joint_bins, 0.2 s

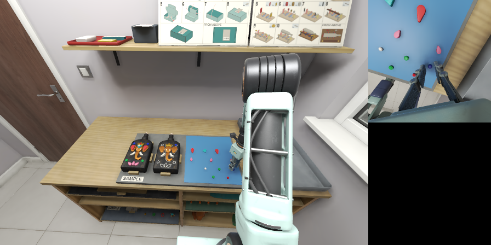R joints 1 38 -19 115 24 31 -72, 451 -119 57, 0 1 -100, 59 -81 -1, 27. Torso joints 387. Base. Camera 5 139 734, 77 4 -64, 5 -100 0

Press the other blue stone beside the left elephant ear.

130 132 130 127 130 125 127 50 128 128 128 128
